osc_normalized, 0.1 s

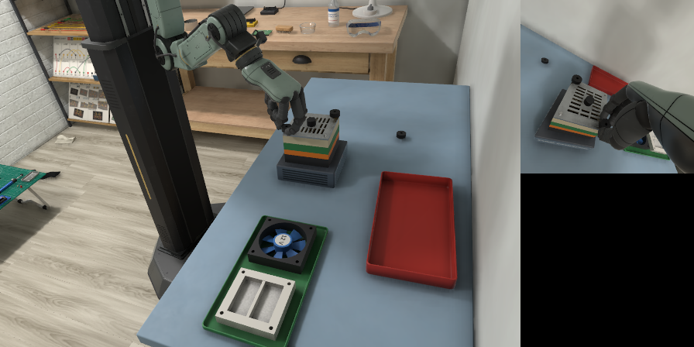R 470 -109 152, 0 0 -100, 99 -15 0, 15, tips 20 39 148, 31 74 149, 7 72 149, -13 50 69. Camera 876 -818 623, -46 66 -60, 86 50 -12

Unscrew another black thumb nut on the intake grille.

[0.000, -0.002, 0.000, 0.006, -0.002, 0.205, 1.00, 0.000, 0.000, 0.000, 0.000, 0.000, 0.000, 0.000, 0.000, 0.000, -0.003, 0.006, -0.002]
